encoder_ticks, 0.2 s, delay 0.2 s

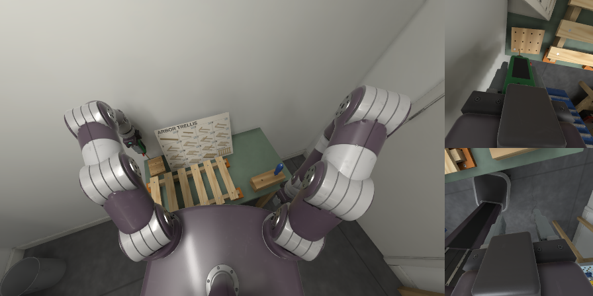R joints 29 24 23 148 1 -16 -49, 211 -271 195, 1 -1 -100, 34 -94 1, 62. L joints 31 43 22 70 1 43 -103, 482 444 220, 4 1 -100, -94 -33 -4, 46. Torso joints 858. Base. Camera 14 1 902, 56 0 -83, 0 -100 0
2377,2320,2313,3730,2056,1869,1486,62,2406,2540,2301,2840,2060,2535,874,46,858,0,0,2048

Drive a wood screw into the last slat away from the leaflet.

2378,2320,2314,3730,2058,1867,1484,62,2419,2608,2280,2775,2059,2546,865,36,858,0,0,2048
